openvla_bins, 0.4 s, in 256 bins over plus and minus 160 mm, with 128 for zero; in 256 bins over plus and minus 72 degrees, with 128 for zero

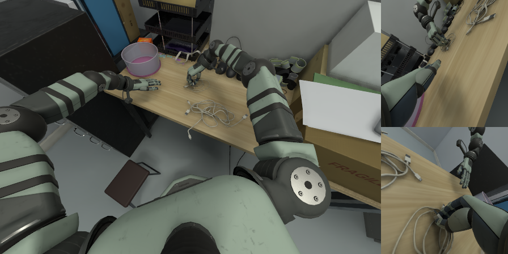R 16 -245 711, -6 49 87, -98 15 -15, 3, tips 13 32 104, 17 48 105, 3 47 106, -11 41 102. L -223 -170 669, 6 37 93, -72 67 -21, 25, tips 46 -87 62, 23 -120 81, 3 -129 86, -15 -121 82. Camera 1283, 0 -47 -88

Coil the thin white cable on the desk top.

117 131 127 128 123 120 0 128 128 128 128 128 128 128 128 128 128 128 128 128 128 128 128 128 128 79 128 128 128 128 128 128 128 128 128 128 128 128
